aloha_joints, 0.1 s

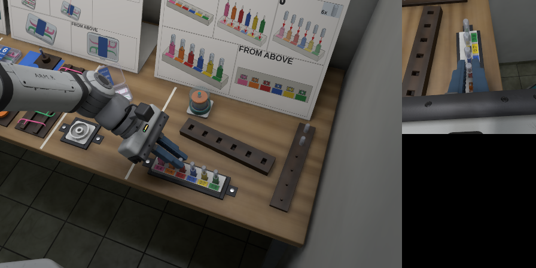R joints 37 15 125 -66 52 -51, 308 -393 68, -33 -66 -67, -89 45 -1, 9. Torso joints 384. Base. Camera -64 -426 741, 54 -2 -84, -10 -99 -3
[0.653, 0.264, 2.190, -1.155, 0.915, -0.894, 0.08, 0.384, 0.000, 0.000, 0.000]

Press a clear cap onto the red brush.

[0.657, 0.275, 2.190, -1.160, 0.907, -0.886, 0.00, 0.384, 0.000, 0.000, 0.000]
